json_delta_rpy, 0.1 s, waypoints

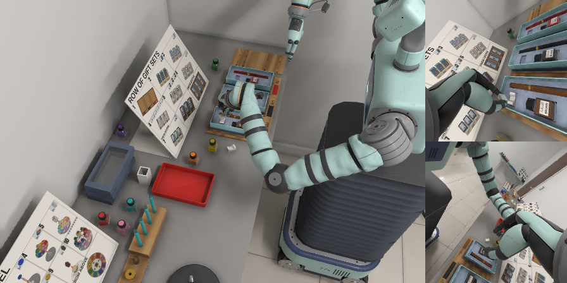R 359 -78 328, 0 0 -100, 9 100 0, 23, tips 12 15 105, 13 64 106, 5 36 62. L 546 30 102, 0 0 -100, -81 58 0, 4, tips 13 -27 104, 13 -50 105, 5 -37 53. Base. Camera 329 938 1142, 17 -58 -79, -96 -28 0

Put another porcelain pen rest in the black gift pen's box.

{"right": {"position": {"x": -0.2, "y": 0.2, "z": 0.1}, "rotation": {"roll": -0.1, "pitch": 0.4, "yaw": -0.3}, "thumb": {"thumb_x": 1.7, "thumb_y": -1.7, "thumb_z": 0.0}, "index": {"index_x": 1.4, "index_y": 0.3, "index_z": 0.1}, "middle": {"middle_x": 0.0, "middle_y": 0.2, "middle_z": -1.6}}, "left": {"position": {"x": 4.8, "y": -44.3, "z": 0.9}, "rotation": {"roll": -0.2, "pitch": -0.3, "yaw": 10.5}, "grip": 0.00, "thumb": {"thumb_x": 0.9, "thumb_y": -11.1, "thumb_z": -3.2}, "index": {"index_x": 2.0, "index_y": 10.1, "index_z": -3.2}, "middle": {"middle_x": -0.1, "middle_y": 0.0, "middle_z": -0.1}}}
